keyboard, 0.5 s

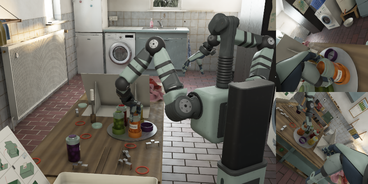R 300 387 1522, 1 100 0, -97 1 23, 81, tips 13 -10 103, 18 89 104, 3 90 105, -11 90 102. L -15 600 1391, -1 100 1, -46 0 -89, 52, tips 12 -7 105, 20 -71 105, 5 -71 105, -8 -37 46. Base. Camera 720, 0 31 95, 100 0 0

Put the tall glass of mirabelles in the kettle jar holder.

L> d1 f2 z4 thumb -2 31 5 index 1 -17 2 middle 0 -17 3
